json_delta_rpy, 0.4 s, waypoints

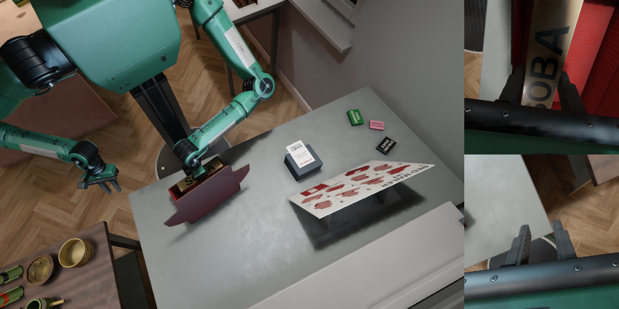R 254 -362 147, 32 -14 -94, -42 -91 -1, 31. L 403 -42 119, -1 0 -100, 100 -4 -1, 44. Base. Camera 839 -72 1049, -41 18 -89, 58 81 -10

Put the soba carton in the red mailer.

{"right": {"position": {"x": 0.1, "y": 0.6, "z": 0.1}, "rotation": {"roll": -0.1, "pitch": 0.0, "yaw": 0.0}}, "left": {"position": {"x": -2.3, "y": -21.4, "z": -4.6}, "rotation": {"roll": -0.2, "pitch": -0.1, "yaw": 2.6}, "grip": 0.38}}
